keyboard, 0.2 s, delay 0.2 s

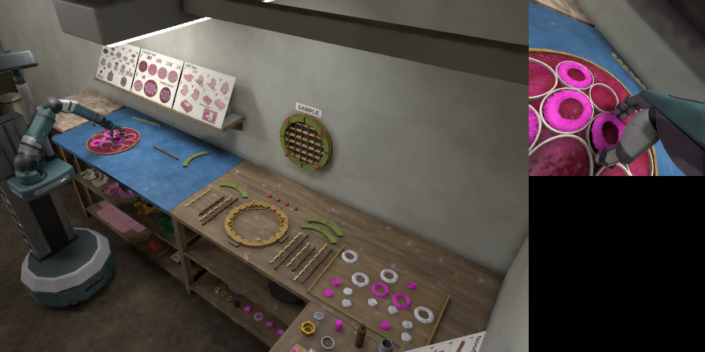R -1041 1361 2328, 0 100 0, 43 0 90, 70, tips 15 4 124, 24 88 125, 6 89 126. Base. Camera 1393, -1 59 81, 100 1 0

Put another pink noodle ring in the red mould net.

> d4 r20 s5 z12 index 0 -1 0
